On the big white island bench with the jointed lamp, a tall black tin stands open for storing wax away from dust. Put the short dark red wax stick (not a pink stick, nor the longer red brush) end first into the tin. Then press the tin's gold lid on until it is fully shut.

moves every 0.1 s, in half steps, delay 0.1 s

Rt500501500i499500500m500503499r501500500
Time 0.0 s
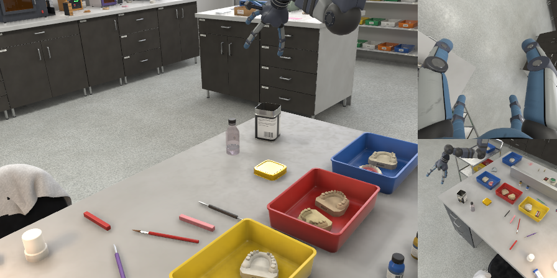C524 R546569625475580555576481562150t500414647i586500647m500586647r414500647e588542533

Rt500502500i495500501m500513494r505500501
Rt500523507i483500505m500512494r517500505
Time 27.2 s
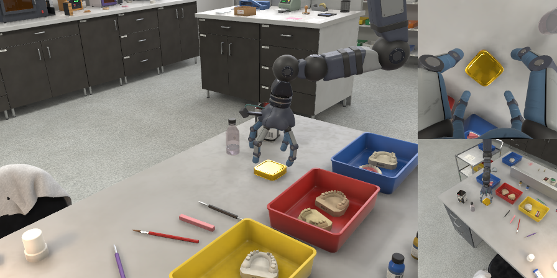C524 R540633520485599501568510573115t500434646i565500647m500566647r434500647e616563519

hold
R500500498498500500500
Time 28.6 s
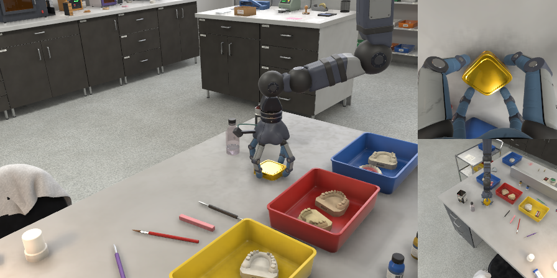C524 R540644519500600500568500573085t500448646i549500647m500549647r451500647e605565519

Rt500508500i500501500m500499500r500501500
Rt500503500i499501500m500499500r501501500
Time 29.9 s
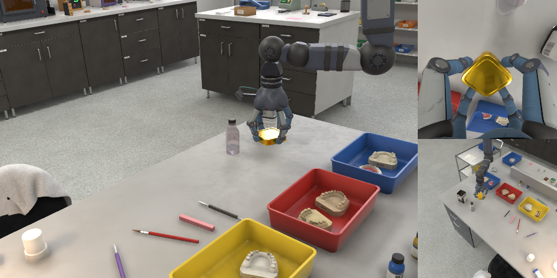C524 R542622535500600499592501538075t500454646i545499646m500544646r455499646e605565516

R509452584504560501500
R510454588505560505500
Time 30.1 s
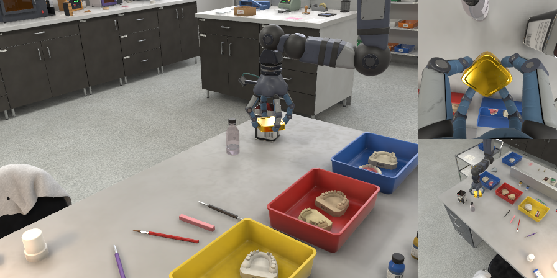C524 R543616544499600499599501517075t500454646i545499646m500544646r455499646e602565515

R511460593507558509500
R509468598509558509500
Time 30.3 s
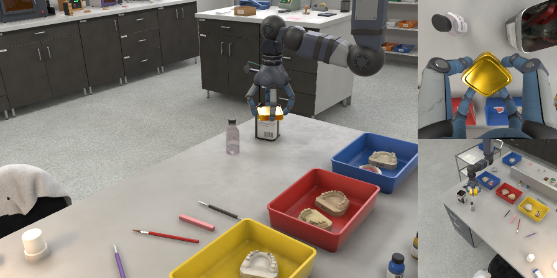C524 R544611553497600501600503494075t500454646i545499646m500544646r455499646e599566516

R510482600505552505500
R509500594500544500500
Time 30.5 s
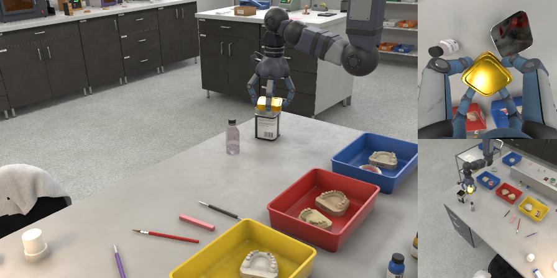C524 R545608563494600505596507473075t500454646i545499646m500544646r455499646e596566518

R507520568495528493500
R504532538490514489500
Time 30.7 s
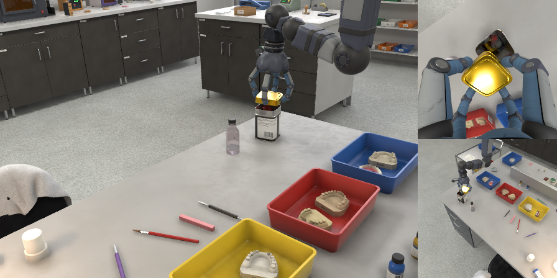C524 R546607574494600505590507457075t500454646i545499646m500544646r455499646e591566523

R501524516493504491500
R499510506
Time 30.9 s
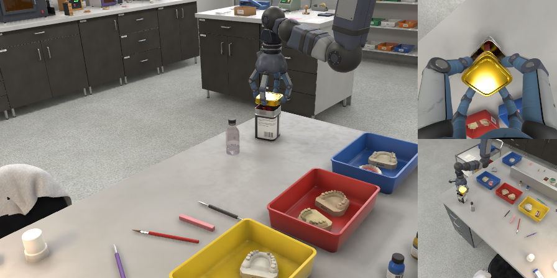C524 R546611578498600501588502452075t500454646i545499646m500544646r455499646e588565527

hold
hold
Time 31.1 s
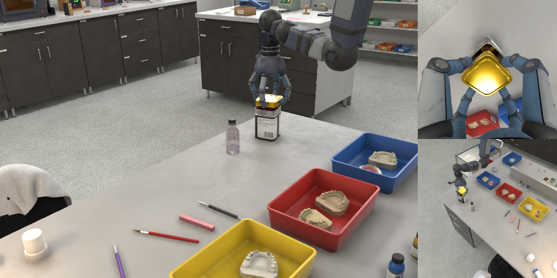C524 R546612579500600500588500452075t500454646i545499646m500544646r455499646e587565528

hold
R497506509502498500500i458502483r542502483
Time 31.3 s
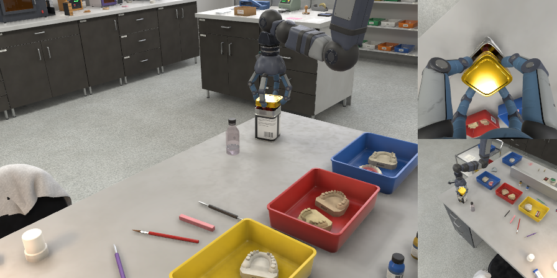C524 R546612579500600500588500452075t500454646i545499646m500544646r455499646e587565528

R497510517504496499500
R497512517
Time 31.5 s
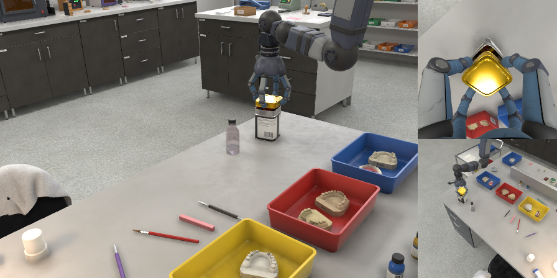C524 R546613580500600502588500453075t500454646i545500646m500545646r455500646e587565529

R498512510
R499510506
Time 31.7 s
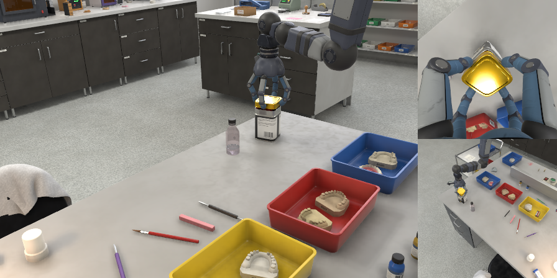C524 R546614581501600502588500453075t500454646i545500646m500545646r455500646e587565529

R500508502
R500508500
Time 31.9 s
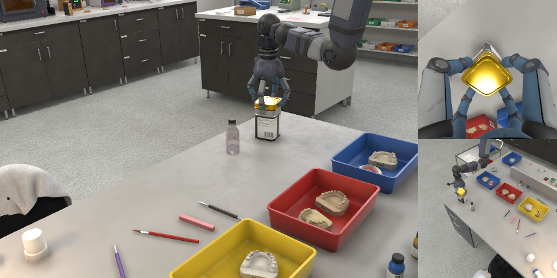C524 R545615582500600502588501453075t500454646i545500646m500545646r455500646e587565530

R500508498
R500508500
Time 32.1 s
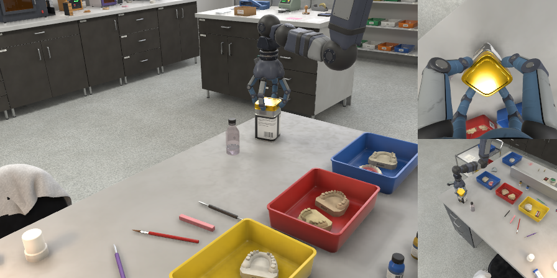C524 R545616582500600502588500453075t500454646i545500646m500545646r455500646e587565529

R500510500
R500510500
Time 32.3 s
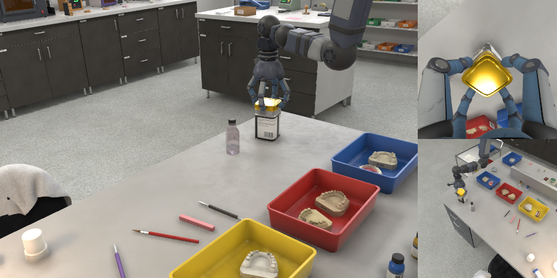C524 R545616582500600502589500453075t500454646i545500646m500545646r455500646e587565529

Rr541501485
hold
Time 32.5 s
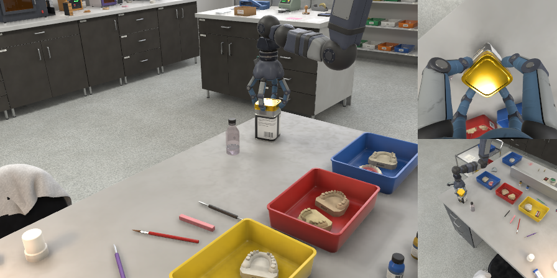C524 R545617582500600501589500454075t500454646i546500646m501545646r455500646e586565530

R502508498
hold
R502500498
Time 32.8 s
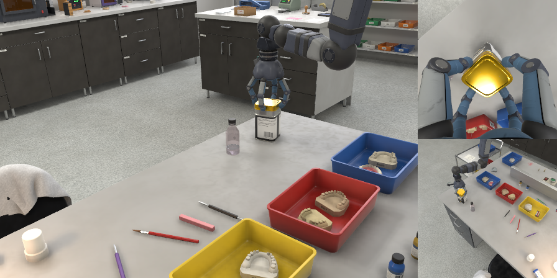C524 R545617582500600501589500454075t500454646i546500646m501545646r455500646e586565530

R502494498502504500500
R502494500
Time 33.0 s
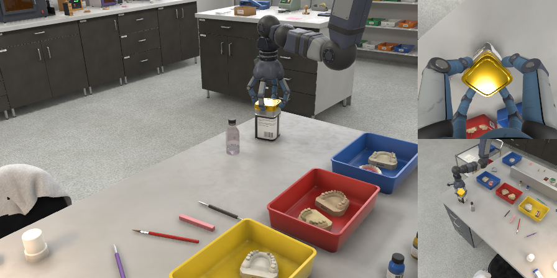C524 R545616582500600501588500453075t500454646i545500646m500545646r455500646e586565530

hold
R500498500
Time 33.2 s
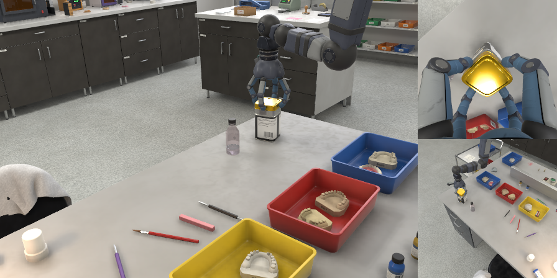C524 R546616582501600501588500452075t500454646i545500646m500545646r455500646e586565530

hold
hold
hold
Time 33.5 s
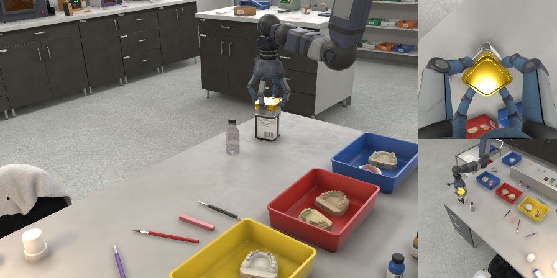C524 R546616582501600502588500452075t500454646i545500646m500545646r455500646e587565530

hold
R498500500
R498502500
R498504500
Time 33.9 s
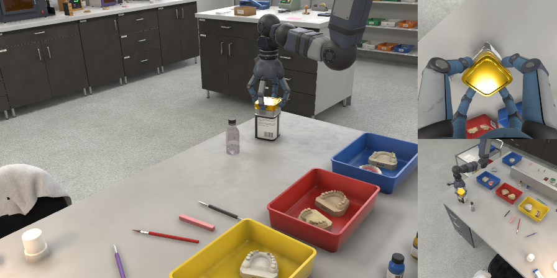C524 R545616582501600502588500452075t500454646i545500646m500545646r455500646e586565530

R500506500
R500506500
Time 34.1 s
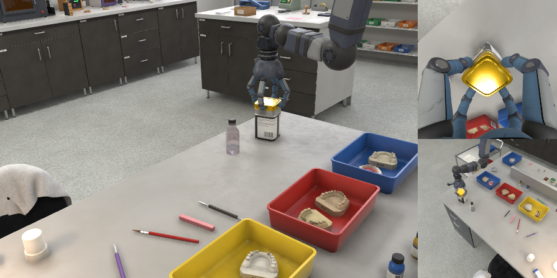C524 R545616582501600502588500452075t500454646i545500646m500545646r455500646e586565530

R500508500
R500508500
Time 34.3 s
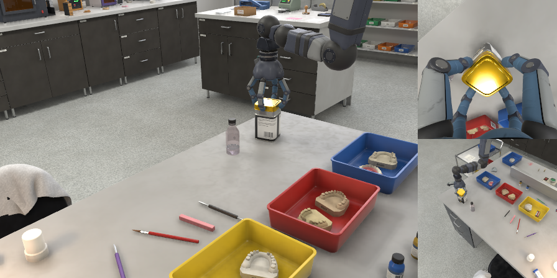C524 R545617582501600502588500452075t500454646i545500646m500545646r455500646e586565530

R500506500
hold
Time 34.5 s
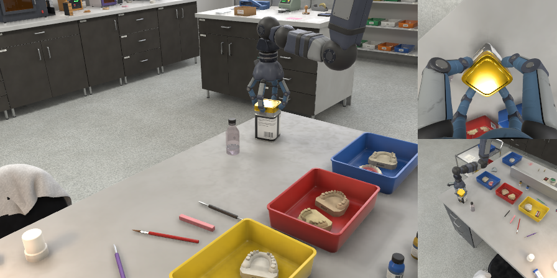C524 R545618582501600502588500452075t500454646i545500646m500545646r455500646e587565529

hold
hold
R500506500
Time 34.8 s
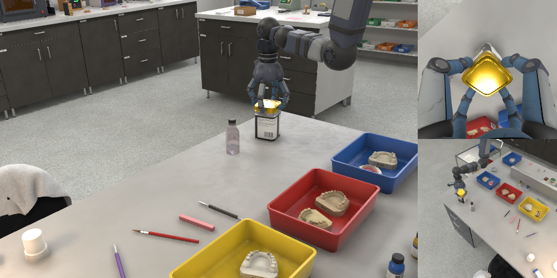C524 R545618582501600502588500452075t500454646i545500646m500545646r455500646e587565529

R500514500
R500518500
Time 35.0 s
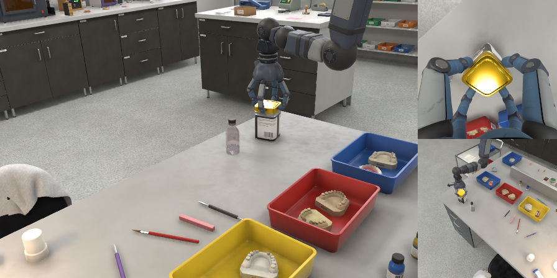C524 R545619582501600502588500452075t500454646i545500646m500545646r455500646e587565529

R500516500
R500518500
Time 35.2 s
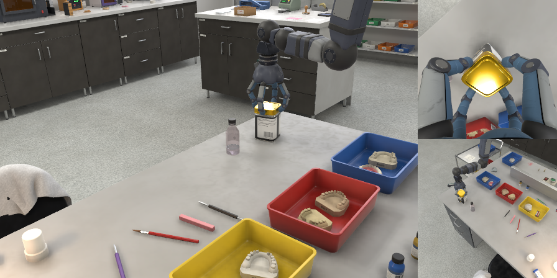C524 R545620582500600501588500452075t500454646i545500646m500545646r455500646e587565529

R502522498t500527491i459500483r541500484
R502524498
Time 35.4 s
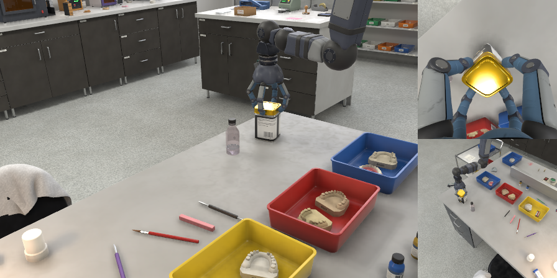C524 R545620582500600501588500452075t500455646i545501646m500546646r455501646e587565529

hold
hold
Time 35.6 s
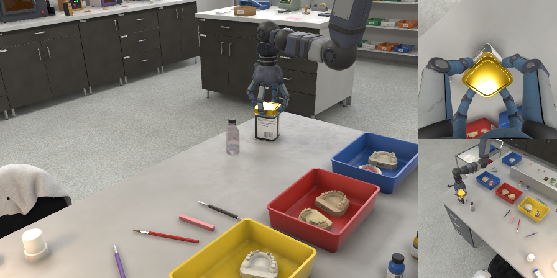C524 R545620582500600501588500452075t500455646i545501646m500546646r455501646e587565529

R502520498
R502514498
R502510498
R502506498
R502502498
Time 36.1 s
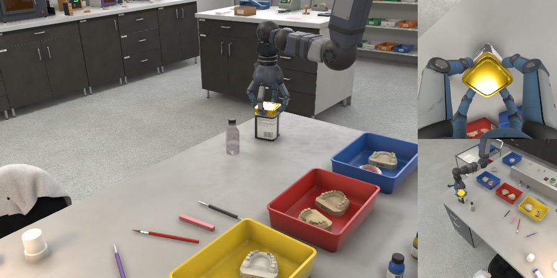C524 R545620582501600501588500452075t500455646i545501646m500546646r455501646e587565530

R502500498
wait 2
R500500500
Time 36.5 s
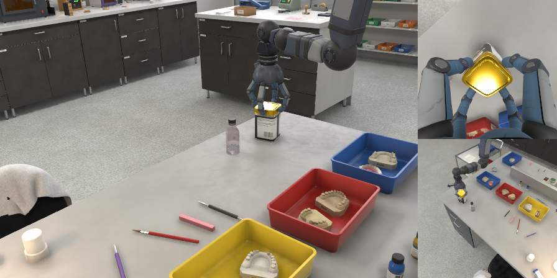C524 R545620582501600501588500452075t500455646i545500646m500545646r455500646e587565529

R500498500
R500496500
R500494500
hold
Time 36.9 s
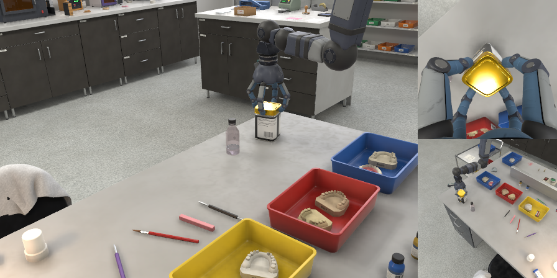C524 R545620582501600501588500452075t500455646i545500646m500545646r455500646e587565529

hold
hold
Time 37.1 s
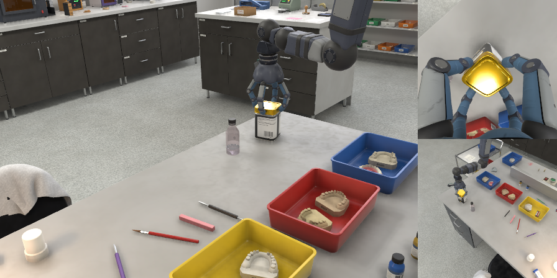C524 R545619582501600502588500452075t500455646i545500646m500545646r455500646e587565529

R500502500
R500504500
hold
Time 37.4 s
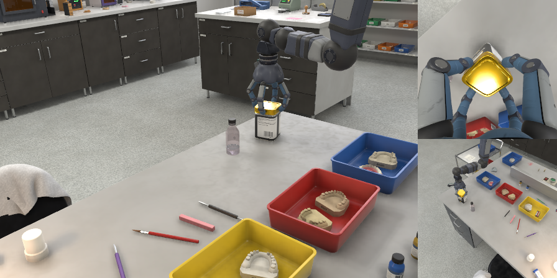C524 R545620582501600502588500452075t500455646i545500646m500545646r455500646e587565529

hold
Rt500520495i468500490m500467490r532500490
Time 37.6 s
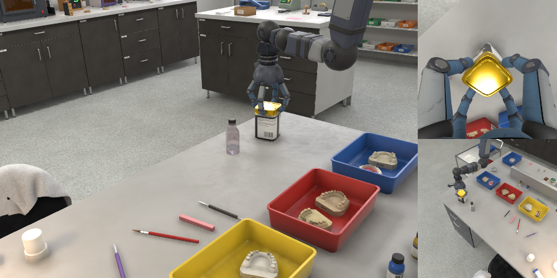C524 R545620582501600502588500452075t500455646i545500646m500545646r455500646e587565529

R500498500t500507499i488500498m500488498r512500498
R500492500t500499500i500500501m500500501r500500501
R500484500i501500500m500501500r499500500
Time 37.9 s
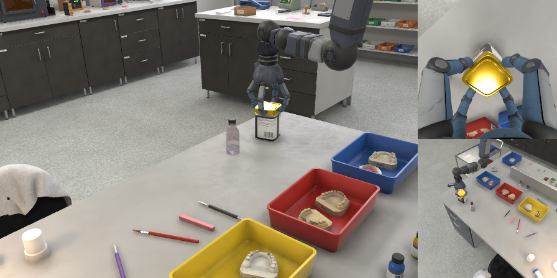C524 R545620582501600501588500452076t500454646i546500647m500546647r454500646e587565529

R500466502
R500446500502500502500t500500499i500500499m500500499r500500499
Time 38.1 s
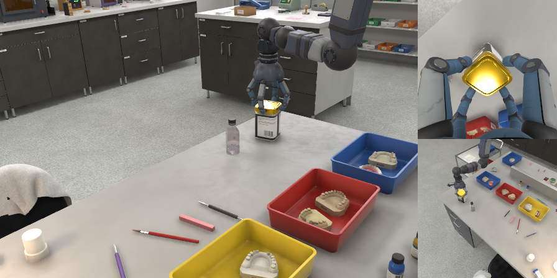C524 R545617582501600502588500452079t500452646i548500647m500548647r452500647e587565529

R503434495511500508500t500497500i503500500m500503500r497500500
R510432486521498515500t500493501i507500500m500507500r493500500
